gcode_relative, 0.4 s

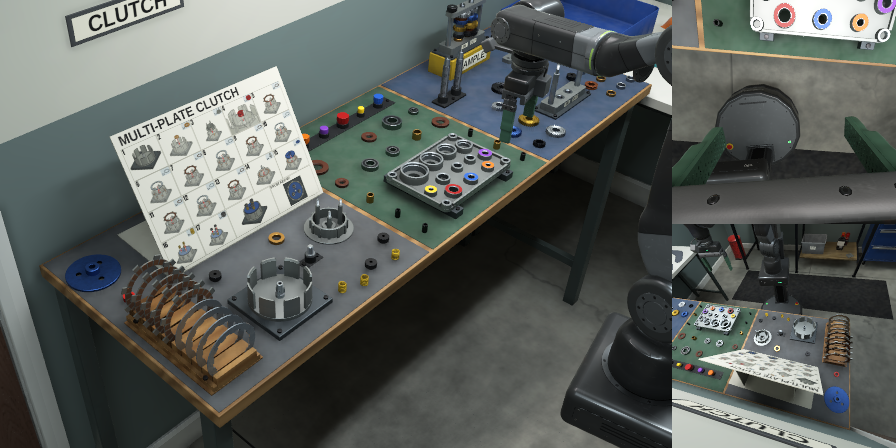R 455 -213 1117, 0 0 -100, 0 -100 0, 110. Base. Camera 25 1159 1945, 41 -67 -62, -84 -54 2

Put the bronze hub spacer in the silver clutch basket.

G91 G1 X-0.1 Y0.1 Z0.1
M100 (base) 68.7 108.7 -2.9
